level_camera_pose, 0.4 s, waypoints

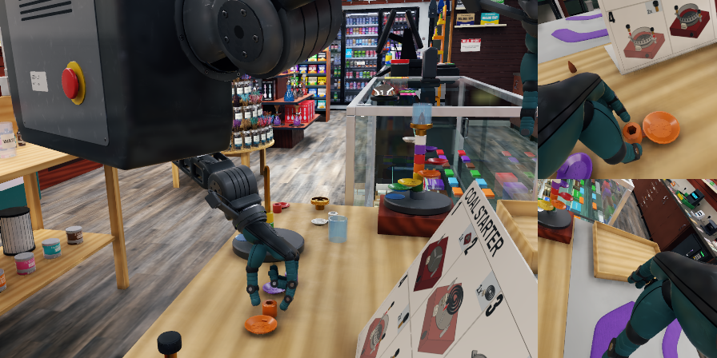R 371 97 658, 0 100 0, 70 0 71, 96, tips 15 -12 123, 21 106 124, 4 106 125, -13 107 122. L -7 411 754, -14 91 -38, -94 0 33, 21, tips 15 -22 124, 15 -73 125, 6 -43 74, -10 -40 66. Base. Camera 437, -1 25 97, 100 2 0
R593524415500600500570500571096t500500500i500500500m500500500r500500500 L498603438486591462406500533021t500500500i500500500m500500500r500500500 B500500500

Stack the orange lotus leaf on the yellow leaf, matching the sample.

L498604438486591462406500533018t501496500i500506500r500500501
